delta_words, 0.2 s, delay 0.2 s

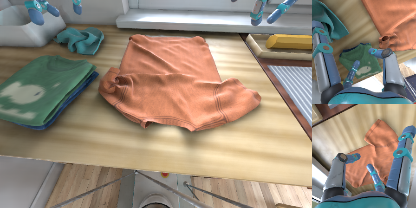R 215 87 262, -3 100 -1, -94 -3 -34, 26, tips 0 -20 123, 94 0 110, 0 19 122, -93 0 111. L -197 85 306, 3 100 -1, 100 -3 9, 33, tips 0 23 123, 96 0 109, 0 -23 123, -96 0 109. Base. Head 0 56. Camera 240, 0 83 56, 100 0 0

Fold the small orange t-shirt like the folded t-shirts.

R left 31 down 10 near 18 ccw 14 close 10t500503499i500500499m500496498r498500498 L right 0 close 1t500500500i500500500m500500500r501500501
